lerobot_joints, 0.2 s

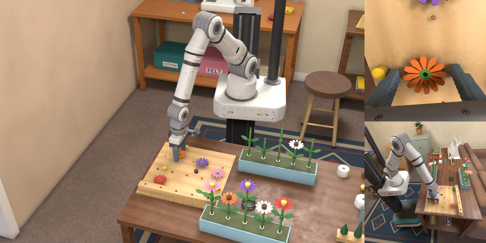R joints 30 38 116 0 26 -108, 466 -237 25, -1 0 -100, 98 -21 -1, 72. Torso joints 521. Base. Camera 1943 80 1279, -80 -16 -58, -18 98 -3
{"j1.pos": 30.3, "j2.pos": 37.7, "j3.pos": 116.3, "j4.pos": 0.2, "j5.pos": 26.4, "j6.pos": -108.1, "grip.pos": 66, "t1.pos": 520.7, "forward.pos": 0.0, "left.pos": 0.0, "turn_left.pos": 0.0}

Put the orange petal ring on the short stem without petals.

{"j1.pos": 30.3, "j2.pos": 37.8, "j3.pos": 116.2, "j4.pos": 0.2, "j5.pos": 26.5, "j6.pos": -108.1, "grip.pos": 52, "t1.pos": 520.7, "forward.pos": 0.0, "left.pos": 0.0, "turn_left.pos": 0.0}
